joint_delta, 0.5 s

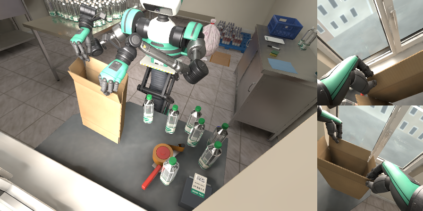R joints 49 42 -8 127 53 -104 44, 467 -212 394, 15 25 -96, 99 -4 14, 0, tips 15 41 124, 23 53 126, 5 53 125, -10 42 56, -22 41 51. L joints 85 21 -57 87 39 -82 58, 632 15 390, 24 -18 -95, -97 -5 -24, 0, tips 17 -25 123, 21 -40 122, 5 -40 122, -10 -43 56, -22 -42 51. Torso joints 292. Base. Camera 971 354 792, -66 -22 -72, -40 91 8

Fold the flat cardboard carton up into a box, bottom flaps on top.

R490544517466535539475500t504533482i495478489m500484491r500500500l500500500 L483551513558508488498500t499472491i494515490m497515487r500500500l501501501 B500500500
